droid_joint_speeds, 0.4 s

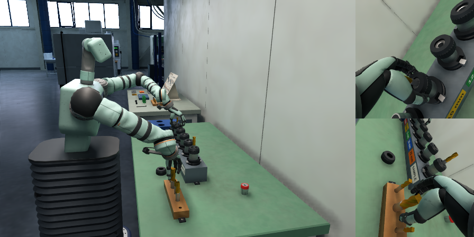R joints 85 107 -106 111 148 -37 -57, 410 -399 92, 0 0 -100, 61 79 0, 48, tips 13 8 105, 20 68 105, 5 68 106. L joints 93 60 -86 114 75 -68 89, 527 108 139, 0 0 -100, -96 30 0, 47, tips 13 -9 105, 20 -68 105, 5 -68 106. Torso joints 223. Camera 239 -1313 576, 19 95 -26, 98 -20 1

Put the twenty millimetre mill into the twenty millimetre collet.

[-0.11, -0.08, -0.02, -0.04, 0.06, 0.13, -0.17, 0.57, 0.000, 0.012, 0.000, 0.000, -0.016, 0.000, 0.002, -0.016, 0.000, -0.08, 0.10, 0.06, -0.10, 0.20, 0.49, -1.07, 0.64, -0.001, -0.027, -0.005, -0.002, 0.016, -0.003, 0.000, 0.014, -0.004, 0.000]
